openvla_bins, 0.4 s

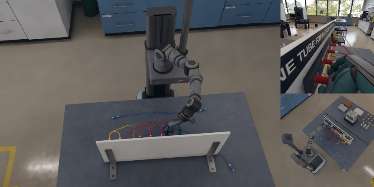R 178 241 1436, -2 96 27, -99 -5 9, 17, tips 15 19 91, 14 60 91, 5 37 62. Base. Camera 1574, -3 -54 -84

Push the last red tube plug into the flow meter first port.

127 107 122 128 128 128 48 128 128 128 128 128 128 128 128 128 128 128 128
